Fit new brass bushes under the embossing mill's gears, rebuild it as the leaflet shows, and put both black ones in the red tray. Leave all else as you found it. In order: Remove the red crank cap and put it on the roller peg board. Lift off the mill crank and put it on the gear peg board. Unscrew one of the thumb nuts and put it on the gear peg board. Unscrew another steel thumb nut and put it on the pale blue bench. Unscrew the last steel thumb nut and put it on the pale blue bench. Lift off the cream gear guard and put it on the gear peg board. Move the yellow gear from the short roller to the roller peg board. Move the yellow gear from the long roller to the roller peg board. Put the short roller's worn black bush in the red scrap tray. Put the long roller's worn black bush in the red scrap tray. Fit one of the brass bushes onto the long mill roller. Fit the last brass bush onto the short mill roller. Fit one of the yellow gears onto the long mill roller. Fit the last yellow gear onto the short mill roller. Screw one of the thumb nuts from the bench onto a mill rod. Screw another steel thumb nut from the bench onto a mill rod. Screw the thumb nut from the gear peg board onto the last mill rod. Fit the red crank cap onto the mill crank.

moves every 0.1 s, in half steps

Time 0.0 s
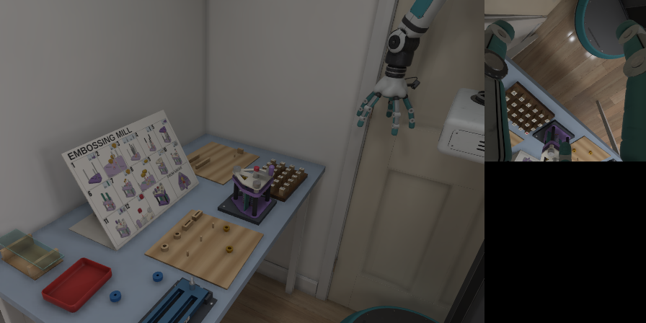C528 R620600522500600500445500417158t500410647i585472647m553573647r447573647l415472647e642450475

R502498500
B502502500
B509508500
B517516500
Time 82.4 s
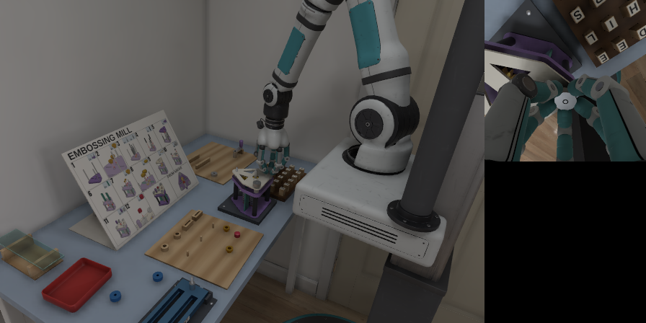C528 R527639502500600500588500453020t500482646i518494647m510515646r489514646l483494647e558487464

R502498500500412500500t500508496i486504492m494489494r508490493l513505493
R502498500500400500500t500507497i488504494m495491495r507492495l511505494
R502496500500396500500t500508496i486504492m494489494r509491493l513505493
R502498500500394502500t500510495i484505491m493487493r510489492l515506492
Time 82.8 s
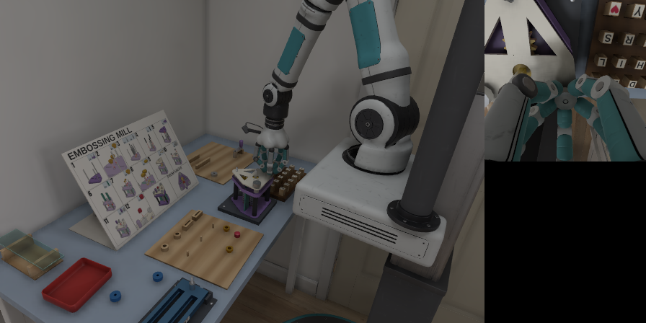C528 R527639502500600500596500527021t500482646i518494647m510516646r489515646l483494647e558487464

R502498501500394502500
R502496501500396500500t500509495m493487492
R500498500500396500500
R500498500500394500500
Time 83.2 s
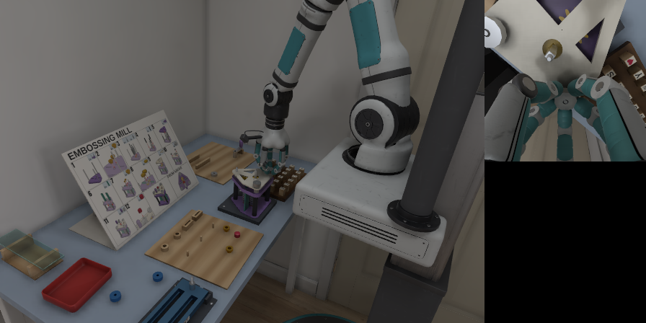C528 R527639502500600500549500587020t500482646i517494647m510515646r489515646l483495647e558487464

R502498500500394500500
R500498500500394500500
R500498500500396500500
R500498500500396500500
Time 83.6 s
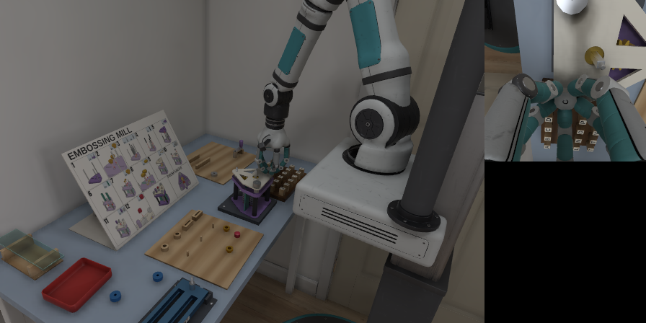C528 R528639502500600500481500598020t500482646i517494647m510515646r489514646l483495647e558487464

R500498500500394500500
R500498500500394500500
R500498500500394500500
R500498500500396500500
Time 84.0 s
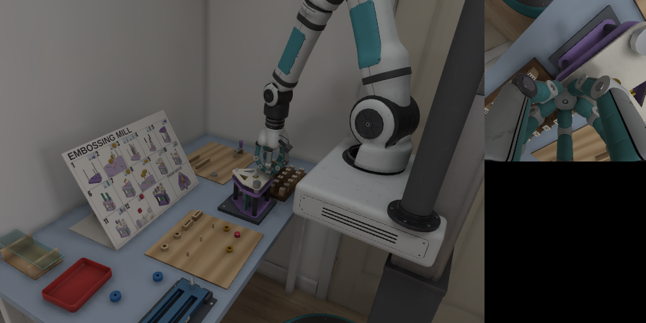C528 R528639502500600500411500546020t500482646i517494647m510515646r489514646l483494647e558487464

R500498500500396500500
R502498500500394500500
R502498500500394500500
R500498500500396500500
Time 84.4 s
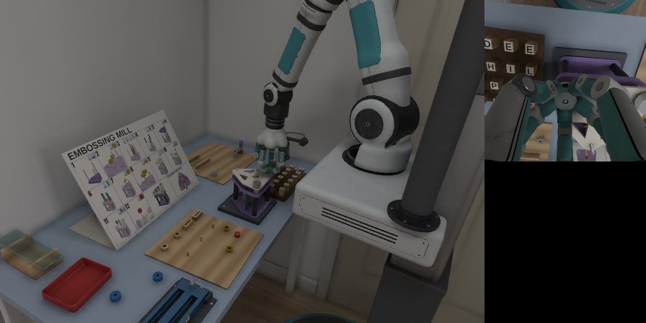C528 R528639502500600500402500479020t500482646i518494647m510515646r489514646l483494647e558487464

R500498500500396500500
R502498500500394500500
R502498500500394500500
R502498500500394500500
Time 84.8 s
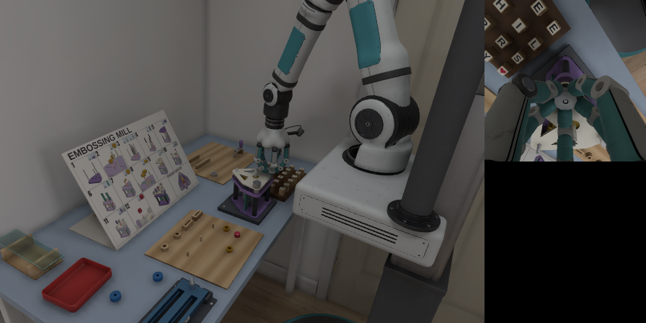C528 R527639502500600500456500410020t500482646i518494647m511515646r489514646l483495647e558487464

R502498500500394500500i484504491m494487492r510489492
R502498500500396500500
R502498500500404500500t500506497i490503495m496492496r506493495l509503495
R502498500500422500500t500501499i498501499m499499499r501499499l502500499
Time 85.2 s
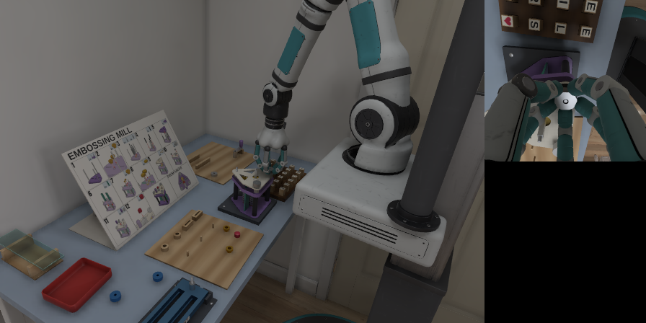C528 R527639502500600500521500402020t500482646i518494647m511515646r489515646l483495647e558487464

R502498500500454500500t500499500i500501500m500501500r499500500l499500500
R502498500500504500500i501500500r499500500l499500500
R502498500500548500500t500499500r500501500
R502498500500582502500i501500500m501500500r500501500l499500500
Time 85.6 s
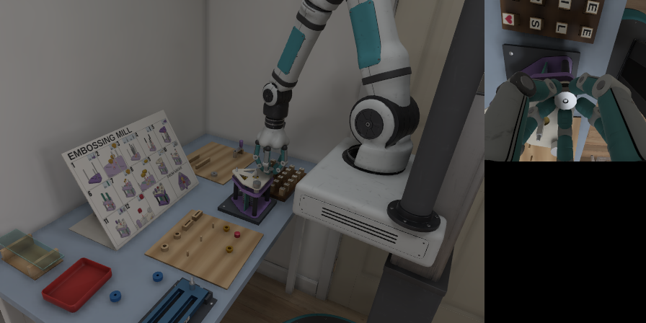C528 R527639502500600500516500401024t500480646i520494647m512517646r488516647l481494647e558487463

R502498500500600502500t500496499i504499499m502503499r498503499l496498499
R502498500500604500500m502504499
R502500500500604500500t500497500i504499499m502503500r498503500
R502500500500606500500i502499500l497499501
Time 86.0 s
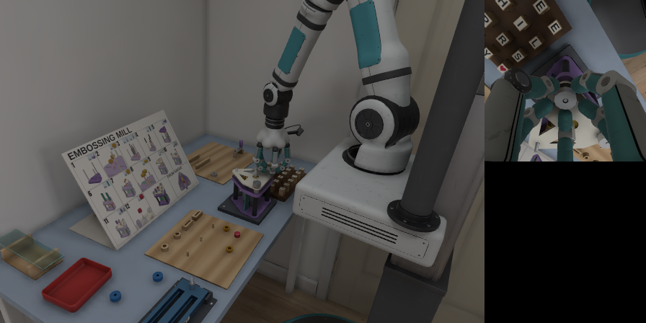C528 R527639502500600500441500419032t500476646i523493646m514520646r486519646l478493646e558487463

R502500500498606500500t500499501
R502498500500604500500l499500500
R502498500500604500500
R502498500500606500500
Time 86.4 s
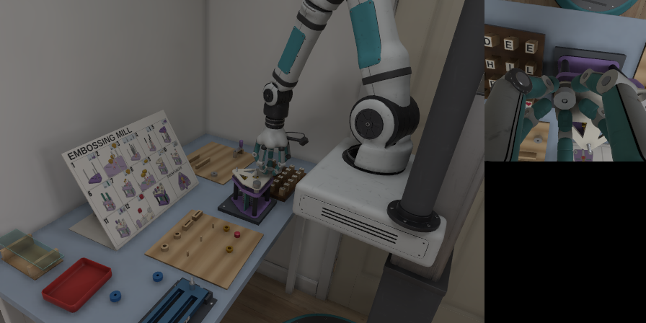C528 R527639502500600500401500486033t500475646i524492646m514520646r486519646l476493646e558487463

R502500501500606500500
R502500500500604500500
R502498500500604500500
R502498500500606500500
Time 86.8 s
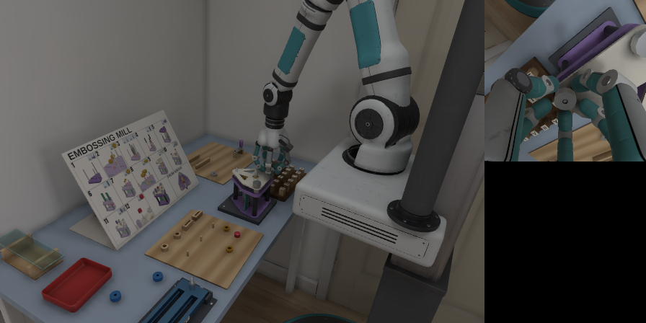C528 R527639502500600500415500552033t500475646i524492646m514520646r486519646l476493646e558487464

R500498500500606500500
R502498500500604502500
R502498500500604502500
R502500500500606500500
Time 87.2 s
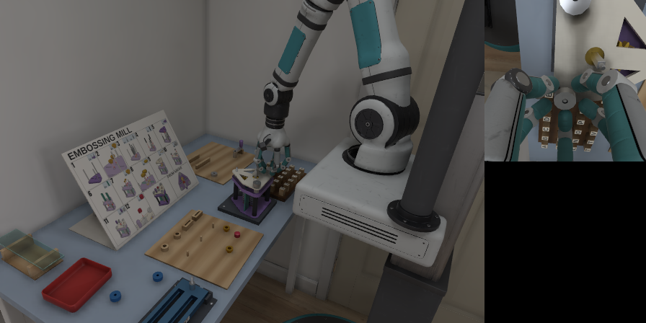C528 R527639502500600500488500599033t500475646i524492646m514520646r486519646l476493646e558487463

R502500500500606500500
R502498500500604500500
R502498500500604500500
R502498501500604500500
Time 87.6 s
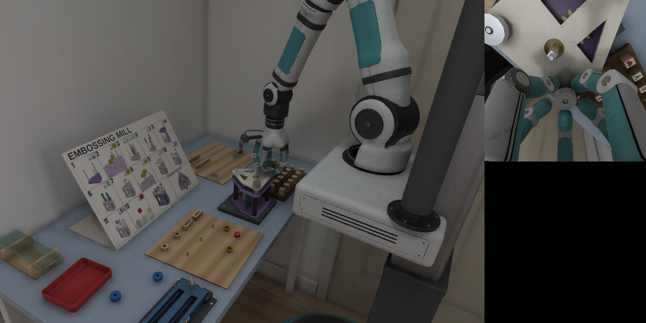C528 R527639502500600500563500578033t500475646i524492646m514520646r486519646l476493646e558487463

R502500500500606500500
R502500500500606500500
R502498500500604500500
R502498500500604500500
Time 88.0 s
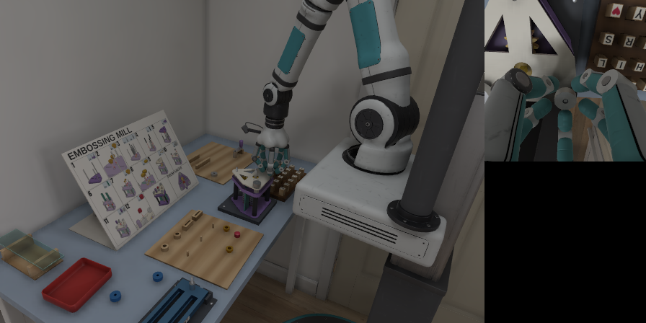C528 R527639502500600500598500520033t500475646i524492646m514520646r486519646l476493646e558487464

R502498500500606500500
R502500500502602500500t500501500i499501500m500499500r501499500l501500500
R500498500502584500500t500505500i496502500m498497500r503497500l504501500
R502498500500560500500r503496500
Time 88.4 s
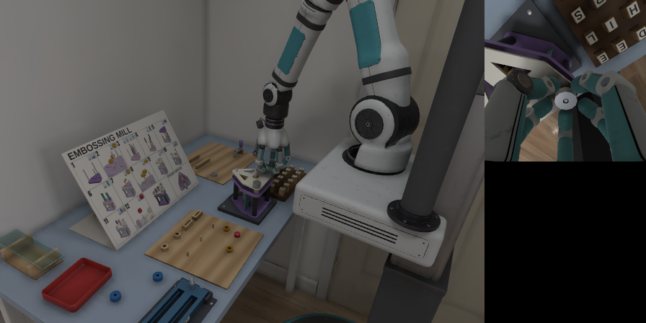C528 R527639502500600500583500444028t500478647i522493647m513519646r487518646l478493647e558487463

R502498501500532500500t500505500i495501500m498497500r503496500l504501500
R502500500500512500500t500505500i495501500m498497500r503496500l505501500
Rt500505500i495501500m498497500r500499500l505501500
Rt500499500i499500500m499499501l505502500
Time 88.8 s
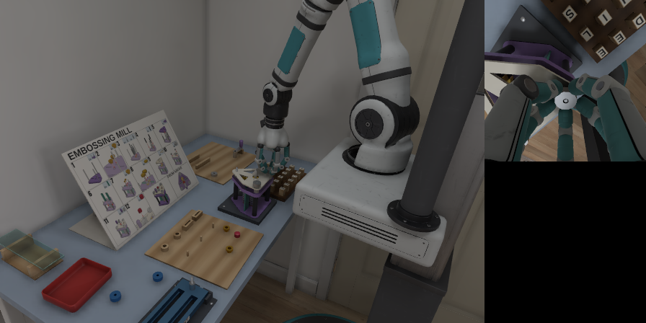C528 R527639502500600500577500436023t500482648i519494648m512517647r489516647l482494647e558487463

R502500500500494500500t500503498i495501497m498497498r503495497l503501498
R502500500500476500500t500508496i490503495m494492495r507490495l509503495
R502500500500452500500t500512494i485505491m491488491r510486491l514505491
R502498500500426500500t500512494i484505491m491488492r510487491l514505491
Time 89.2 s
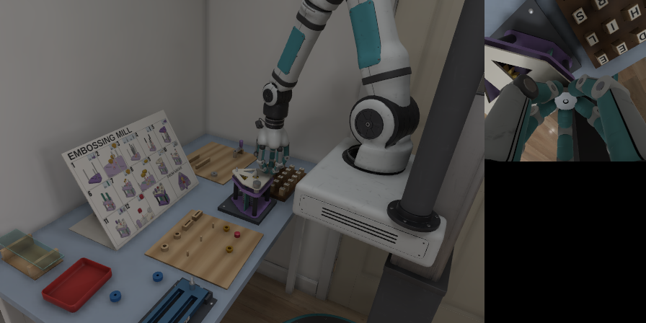C528 R527639502501600500588500452021t500482647i518495647m511516646r489515647l483494646e558487463

R502498500500404500500
R502498500500396502500i485504492r511487491
R502498500499396502500
R502498501500396500500l513505492
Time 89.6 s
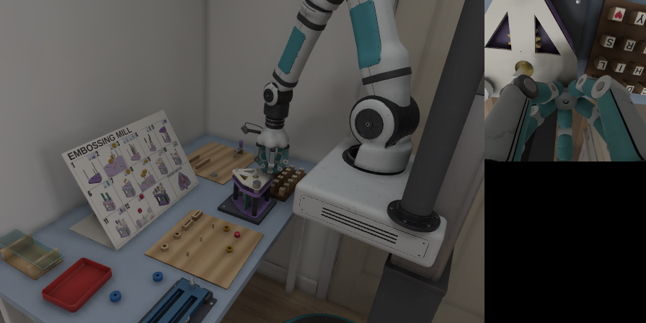C528 R527639502500600500597500524020t500483646i518495646m511516646r489515646l483494646e558487463

R502498501500394500500
R502498500500394500500
R502498500500394500500
R502498500500394500500
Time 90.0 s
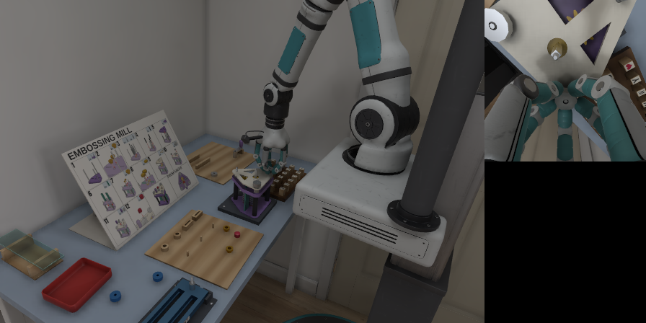C528 R527639502500600500541500591020t500483646i517495646m511516646r489515647l483494646e558487463

R500498500500396500500
R500498500500396500500
R500498500500394500500
R500498500500394500500i485503492r512488491l514506492
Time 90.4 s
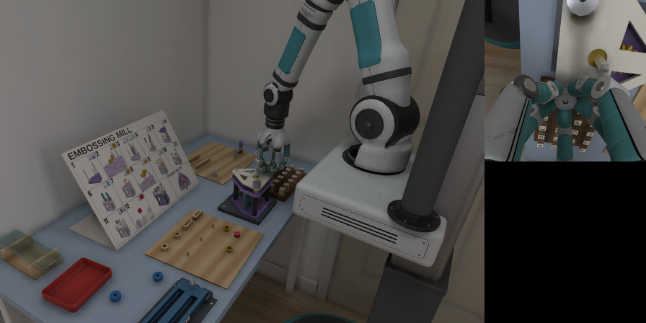C528 R528639502500600500463500593020t500483646i517495646m511516646r489515647l483494646e558487463

R500498500500396500500
R500498500500396500500
R500498500500394500500
R500498500500394500500
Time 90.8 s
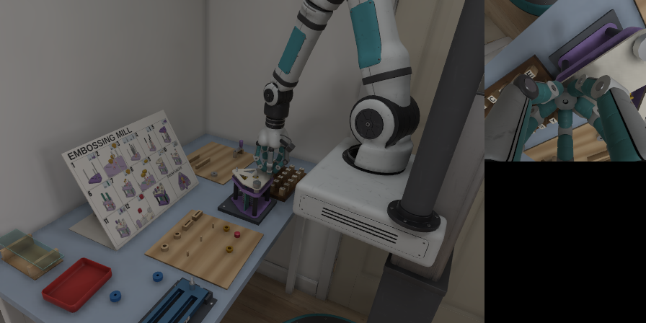C528 R528639502500600500408500539020t500483646i517494646m511515646r489515647l483494646e558487463

R500498500500396500500
R500498500500396500500
R500498500500394500500
R500498498500394500500
